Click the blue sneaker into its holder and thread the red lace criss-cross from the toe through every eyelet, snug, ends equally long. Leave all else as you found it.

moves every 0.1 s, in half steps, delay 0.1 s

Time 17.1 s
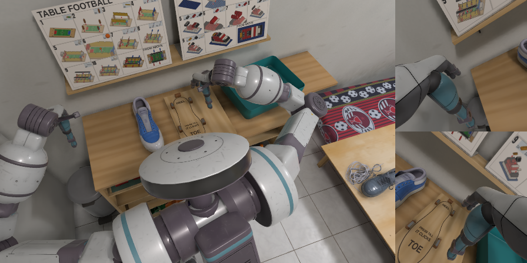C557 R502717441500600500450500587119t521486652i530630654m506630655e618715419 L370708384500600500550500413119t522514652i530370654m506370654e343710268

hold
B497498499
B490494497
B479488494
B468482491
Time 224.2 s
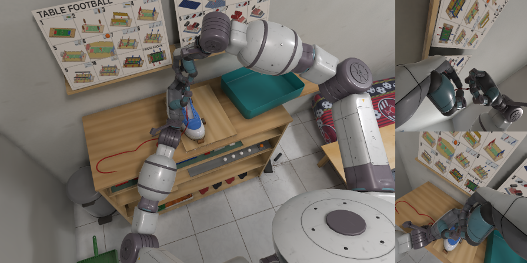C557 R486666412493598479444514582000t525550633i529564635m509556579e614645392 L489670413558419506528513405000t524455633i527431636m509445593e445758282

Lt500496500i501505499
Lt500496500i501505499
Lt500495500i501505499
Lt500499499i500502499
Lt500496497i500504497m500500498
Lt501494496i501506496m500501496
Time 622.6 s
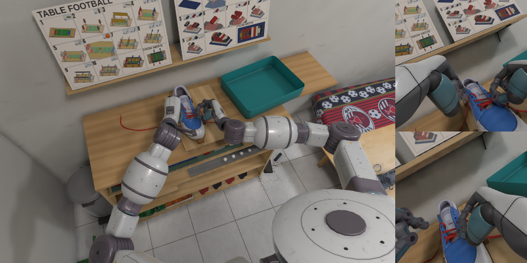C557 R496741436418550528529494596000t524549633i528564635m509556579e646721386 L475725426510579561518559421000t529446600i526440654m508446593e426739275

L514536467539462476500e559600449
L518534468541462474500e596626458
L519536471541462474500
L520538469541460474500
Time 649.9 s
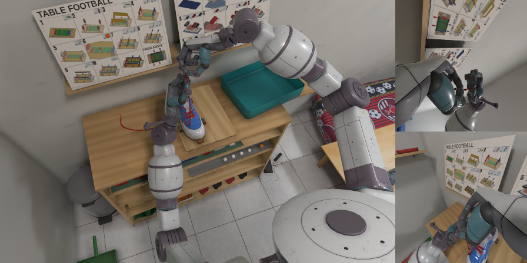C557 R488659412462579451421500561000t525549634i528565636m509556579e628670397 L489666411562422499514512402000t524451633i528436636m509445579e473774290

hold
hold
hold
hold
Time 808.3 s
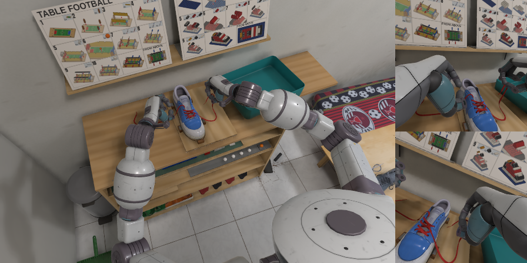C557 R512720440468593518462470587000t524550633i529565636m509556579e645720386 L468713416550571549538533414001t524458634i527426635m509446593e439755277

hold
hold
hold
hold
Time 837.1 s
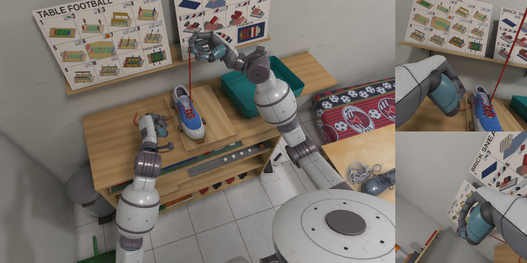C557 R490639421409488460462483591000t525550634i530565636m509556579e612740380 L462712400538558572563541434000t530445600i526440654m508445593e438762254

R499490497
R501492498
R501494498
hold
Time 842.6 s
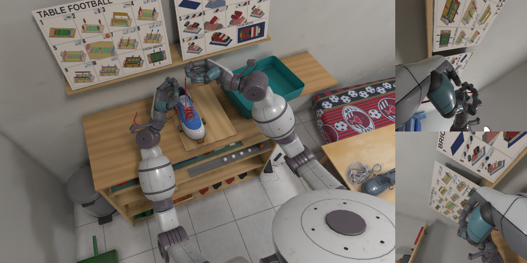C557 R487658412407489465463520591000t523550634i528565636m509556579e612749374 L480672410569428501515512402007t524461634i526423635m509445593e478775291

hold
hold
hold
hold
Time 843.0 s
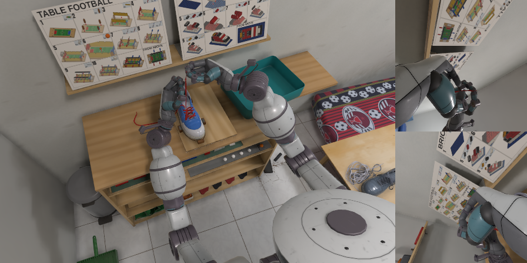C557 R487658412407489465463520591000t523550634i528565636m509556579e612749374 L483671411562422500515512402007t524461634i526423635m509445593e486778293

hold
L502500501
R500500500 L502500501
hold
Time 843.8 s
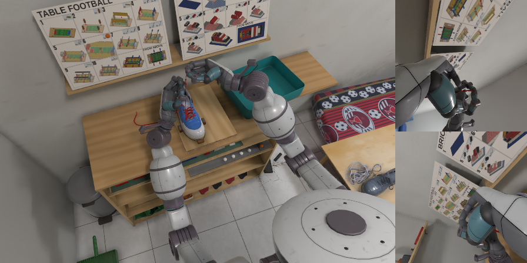C557 R487659412407488465463520591000t523550634i528565636m509556579e613749374 L484671411563422500515512402007t524461634i526423635m509445593e486778293

hold
L507490505
L514482509
L517476511
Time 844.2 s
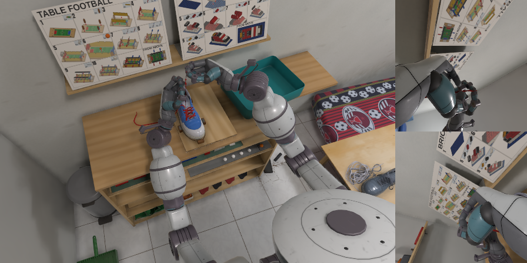C557 R487659412407489465463520591000t523550634i528565636m509556579e613749374 L484671411563422500515512402007t524461634i526423635m509445593e486777293

L517478511e492490512
L513482505
L506492500
L501498496
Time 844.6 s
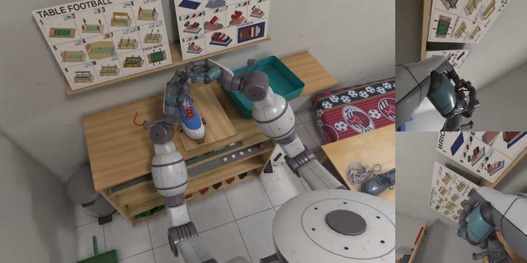C557 R487659412407488465463520591000t523550634i528565636m509556579e613749374 L487666413563422499515513402007t524461634i526423635m509445593e485775296

L501500498
hold
Lt500498500i500501500
Lt500495499i501505500
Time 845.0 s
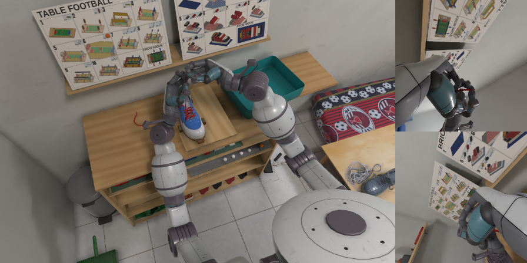C557 R487659412407488465463520591000t523550634i528565636m509556579e613749374 L488666413563422500515512402007t524461634i526423635m509445593e484776295

hold
Li500505500
Lt500497500i500505500
Li500505500
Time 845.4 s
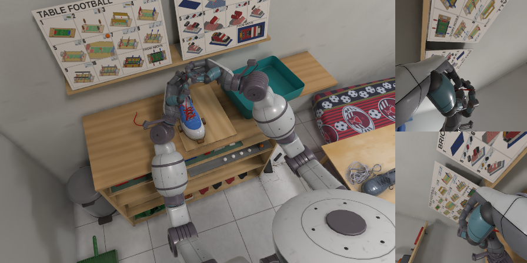C557 R487659412407488465463520591000t523550634i528565636m509556579e613749374 L488666413563422500515512402000t524457633i527427635m509445593e484776295

Lt500497500i501505500
Lt500497500i501505500
Lt500496500i501505500
Lt500496500i501505499
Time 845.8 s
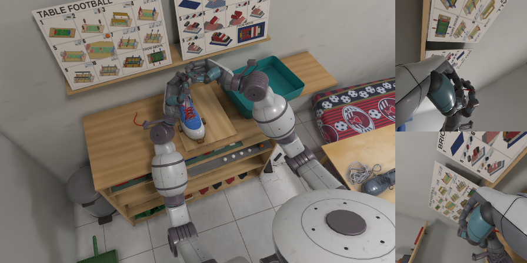C557 R487659412407488465463520591000t523550634i528565636m509556579e613749374 L488666413563422500515512402000t524454633i528433635m509445593e484776295

Lt499495500
hold
Lt500498498i500503498m500501499
Lt501496497i501505497m500501497
Lt501494496i501507496m500501496
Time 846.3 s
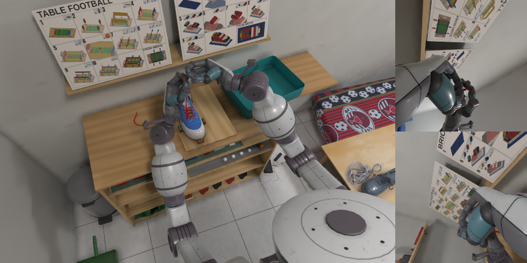C557 R487659412407488465463520591000t523550634i528565636m509556579e613749374 L488666413563422500515512402000t524452634i528435636m509446593e484776295

Lm500500496
Lm500500496
Lm500500496
Lm500500496
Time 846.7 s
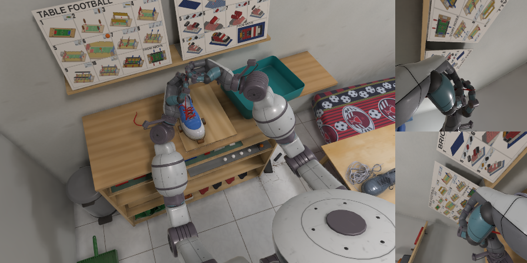C557 R487659412407488465463520591000t523550634i528565636m509556579e613749374 L488666413563422500515512402000t524452634i528436635m509446587e484776295

Lm500500496
Lm500500496
Lm500500496
L498500499m500500497
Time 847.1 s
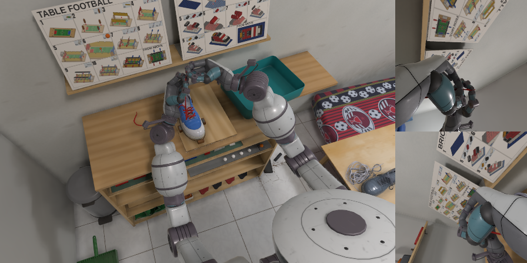C557 R487659412407488465463520591000t523550634i528565636m509556579e613749374 L488666413563422500515512402000t524452634i528436635m509446582e484776295

Lm500499497
hold
Lm500498499
hold
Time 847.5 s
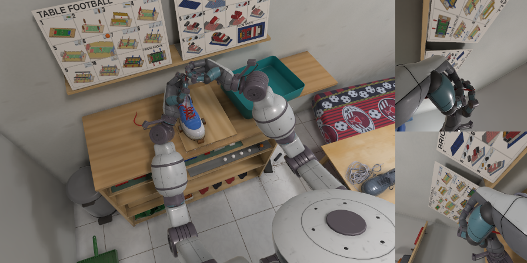C557 R487659412407488465463520591000t523550634i528565636m509556579e613749374 L487666413563422500515512402000t524452634i528436635m509445579e484776295

hold
hold
Lt501491496i501508495
Lt501490495i501510494
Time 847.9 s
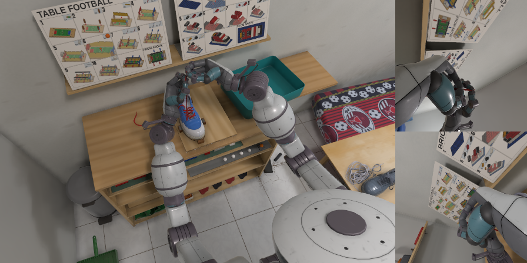C557 R487659412407488465463520591000t523550634i528565636m509556579e613749374 L487666413563422500515512402000t524452633i528436635m509444579e484776295

hold
hold
Lt501490495
hold
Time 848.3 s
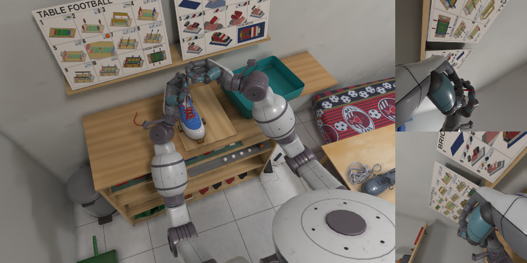C557 R487659412407488465463520591000t523550634i528565636m509556579e613749374 L487666413563422500515512402000t524452633i528436635m509444579e484776295

hold
hold
Rt503509494i502492494m500500501
Rt502503497i501498497m500499505
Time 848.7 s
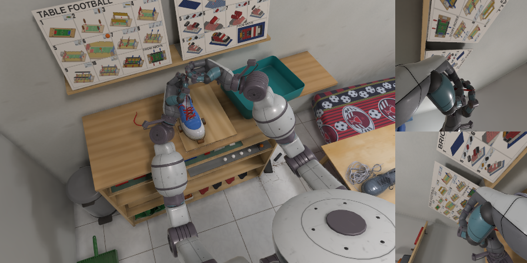C557 R487659412407488465463520591000t523550634i528565636m509556579e613749374 L487666413563422500515512402000t524452633i528436635m509444579e484776295

Rt501496499i499506499m500498510
Rt501492500i499509500m500500508 L500500500
Rt501492500i498509500m500500508
Rt500495500i499504500m500500506
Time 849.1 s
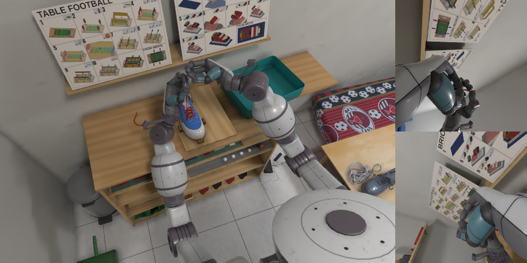C557 R487659412407488465463520591000t524545633i527572635m509555588e613749374 L487666413563422500515512402000t524452633i528436635m509444579e484776295

hold
hold
hold
hold
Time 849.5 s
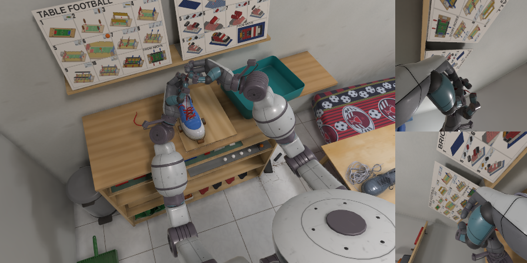C557 R487659412407488465463520591001t524542633i527574635m509554593e613749374 L487666413563422500515512402000t524452633i528436635m509444579e484776295

hold
hold
R506500502
R521498507
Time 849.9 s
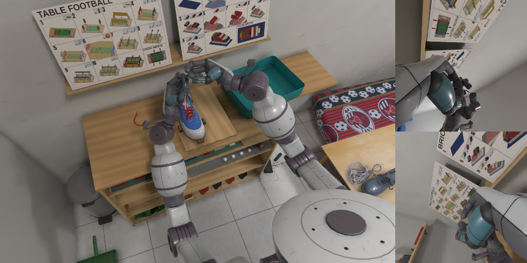C557 R487659412407488465463520591001t524542633i527574635m509554593e613749374 L487666412563422500515512402000t524452633i528436635m509444579e484776295

R534494512
R539486516
R532484511
R517490506
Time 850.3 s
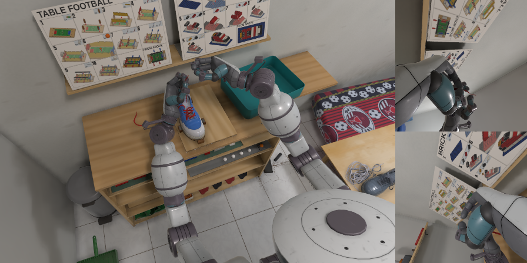C557 R494657415407488465463520591001t524542633i527574635m509554593e617748374 L488666413563422500515512402000t524452633i528436635m509444579e484776295

hold
hold
hold
hold
hold
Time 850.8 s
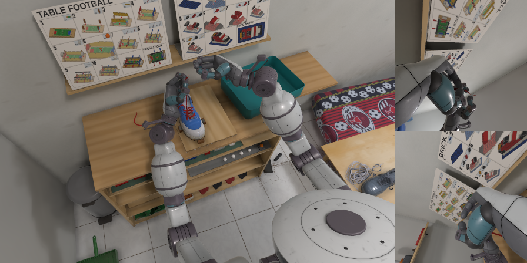C557 R495656415407489465463520591001t524542633i527574635m509554593e618748375 L487666413563422500515512402000t524452633i528436635m509444579e484776295

hold
hold
hold
hold
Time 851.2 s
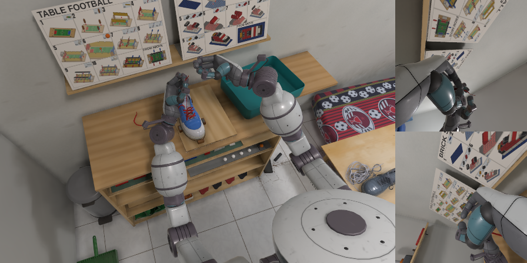C557 R495656415407488465463520591001t524542633i527574635m509554593e618748375 L487666413563422500515512402000t524452633i528436635m509444579e484776295

hold
R526500509 L481510481489492519500e456500469
R553502517 L464518464478484539500e415496442
R565508519501500498500 L452520455472480547500e395488431
R560516515506502496500 L458518457474480550500e382472426
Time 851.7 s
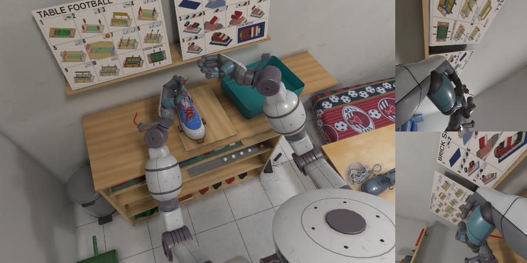C557 R500656417407488465463521591001t524542633i527574635m509554593e622748375 L485668410572431509519507402000t524452633i528436635m509444579e476776289

R558536517518510485500 L459524466474480550500e366454418
R552556514530518475500 L461530473474480550500e364438417
R547568511537522469500 L462534480477480551500e385436429
R543574509537522467500 L466536488482478555500e408440443
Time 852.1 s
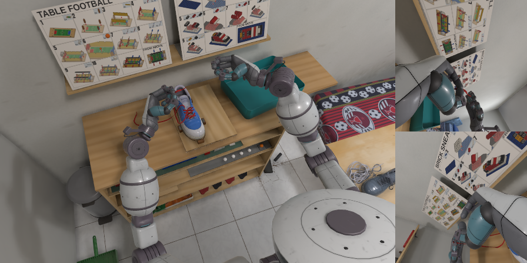C557 R512664421404502471471513595001t524542633i527574635m509554593e636748373 L477675403588464531532497405000t524452633i528436635m509444579e450767273

R539574510537522467500 L470542500486478557500e426444457
R532576511537522469500 L474548508488478557500
R519574511536522470500 L476552513487478555500
R509574512534522472500 L478552515487478555500
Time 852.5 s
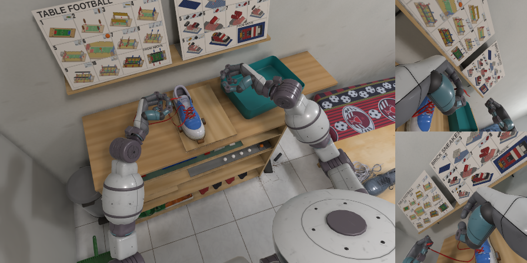C557 R521681424405530491488491599001t524542633i527574635m509554593e651749369 L471685403588503548548503412000t524452633i528436635m509444579e434756263

R496572511530520477500e511520481 L482548521487478555500
R486570514527518478500 L488550528487480553500
R479570516526518480500 L494550534493482544500
R473568516528520480500 L498550540496486535500
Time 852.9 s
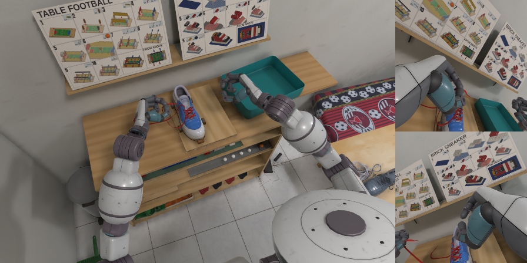C557 R521697427412546513498470595001t524542633i527574635m509554593e654753364 L467698408571540558557516419000t524452633i528436635m509444579e427748262

R469570514528520480500 L502552547497486531500
R469570514528520480500e465538473 L506550553498486529500
R471570515528518480500 L510550555498488529500
R474568514526518482500 L512548555500488530500
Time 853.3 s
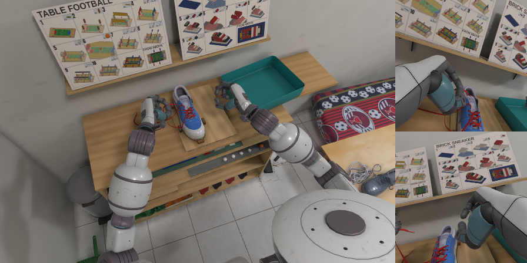C557 R516711431423553535505450587001t524542633i527574635m509554593e647761359 L466709418553556564560528425000t524452633i528436635m509444579e431749269

R482546508517512487500 L512552555500488530500
L511550553499488527500
L507532534500490519500
hold
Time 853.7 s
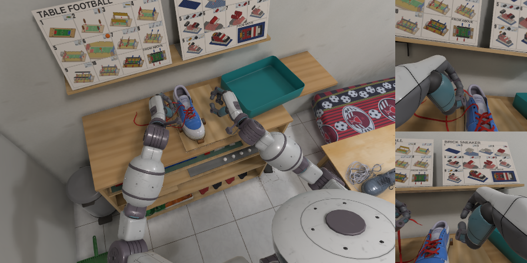C557 R512721434432555548507439579001t524542633i527574635m509554593e642767354 L467720430536566567559540430000t524452633i528436635m509444579e437753278

L500500500
L498498499500500500500
hold
hold
